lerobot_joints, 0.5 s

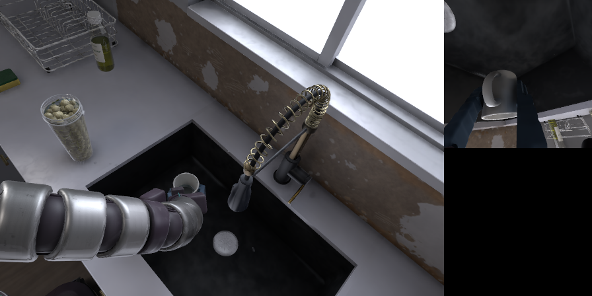R joints -8 20 30 16 15 18 -114, 643 -56 856, 31 54 -78, -85 53 3, 81. Torso joints 226. Camera 372 -404 1714, 48 35 -80, 70 -70 12
{"j1.pos": -8.0, "j2.pos": 20.1, "j3.pos": 30.0, "j4.pos": 16.4, "j5.pos": 15.0, "j6.pos": 17.6, "j7.pos": -113.7, "grip.pos": 70, "t1.pos": 225.9}

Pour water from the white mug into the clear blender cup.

{"j1.pos": -2.5, "j2.pos": 27.1, "j3.pos": 23.3, "j4.pos": 13.3, "j5.pos": 37.0, "j6.pos": 19.6, "j7.pos": -127.3, "grip.pos": 62, "t1.pos": 226.4}
